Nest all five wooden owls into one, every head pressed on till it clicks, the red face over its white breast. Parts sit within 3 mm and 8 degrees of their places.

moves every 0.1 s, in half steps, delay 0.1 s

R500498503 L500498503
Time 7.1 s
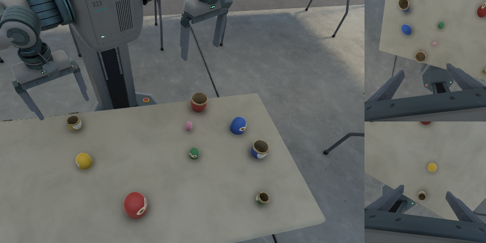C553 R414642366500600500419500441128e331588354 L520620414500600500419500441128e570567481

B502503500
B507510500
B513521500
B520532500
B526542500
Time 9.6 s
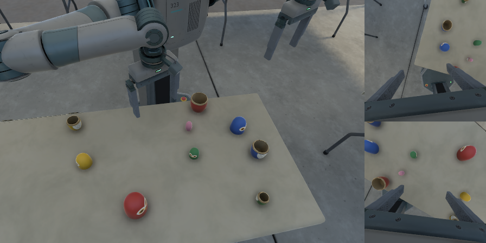C553 R484642371500600500419500441128e402588359 L591620419500600500419500441128e641567486

hold
R517506512500500500480 L506498521
R535516524500500500460 L512496543
R559542538 L522494579
R576570548500502500473 L532490606
R581596551500506500500e602516456 L534492622e533512610
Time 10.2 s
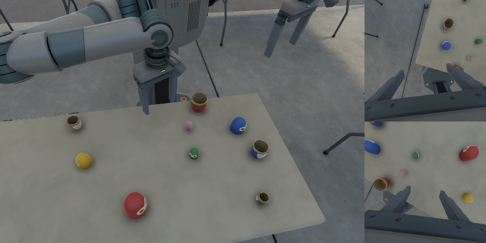C553 R488645373500600500419500441088e406587356 L592620424500600500419500441128e643568491

R581610551500508500481e606526458 L533496620e530514613
R574618549499508498500e606540461 L527502600
R572622546499508498500e608550464 L518506574
R570618543499508498500e606558468 L511506544
R567610542500510497500e605558476
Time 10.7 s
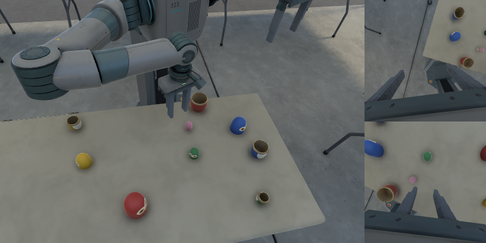C553 R504665382499600500416499445049e427592348 L598620444500600499419500441128e648570511

R558586537500508497500
R546560531500506497500
R527532520
R514514512
hold
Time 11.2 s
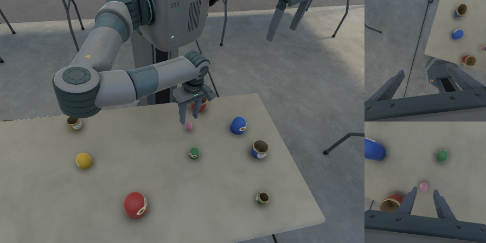C553 R514682388499600500414500449049e443601345 L599620447500600500419500441128e649571513

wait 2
L498498501
hold
L497496502
R497496502
hold
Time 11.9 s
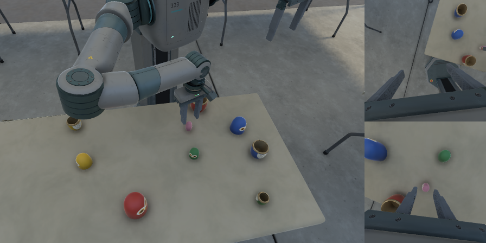C553 R515682389500600500414500449049e444602345 L599620447500600500419500441128e649571513

hold
R498498501
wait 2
R499516498
R499534498
R499548498
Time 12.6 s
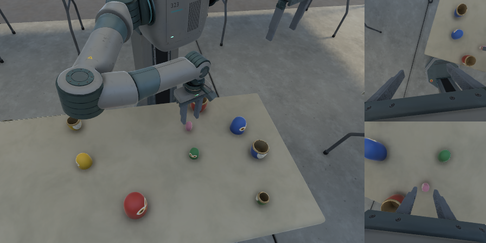C553 R515683389500600500414500449049e444602345 L599620447500600500419500441128e648571513

R499546498
R498532501
R498518501
hold
hold
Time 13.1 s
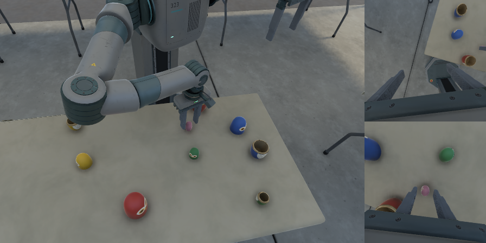C553 R515690389500600500414500449049e444607344 L599620447500600500419500441128e648571513

hold
R498498501500500500470
hold
hold
hold
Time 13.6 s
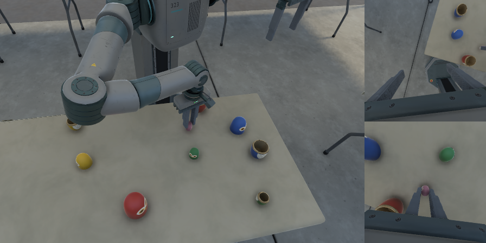C553 R515691389500600500414500449023e444607344 L599620447500600500419500441128e648571513

hold
R498498501500500500494
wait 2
R504482495
R514466485500502500500
R535454456500508500500e507464500
R556452428498516501500
R573456405498526501500
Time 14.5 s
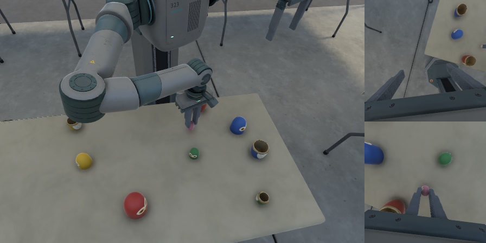C553 R518686385500600500413500451023e445605344 L599620447500600500419500441128e648571513

R583464395497536500500
R587470389499542498500
R587474387499546498500e551486502
R587476387499546498500
R588478384499546498500
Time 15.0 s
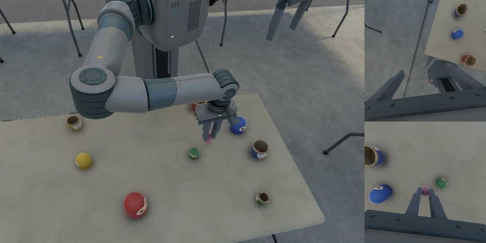C553 R534680364499600501403499474023e452601344 L599620447500600500419500441128e649571513

R589480385497546500500
R589482385497546500500
R589486385496546498500
R589488385496546498500
R588492384496546498500
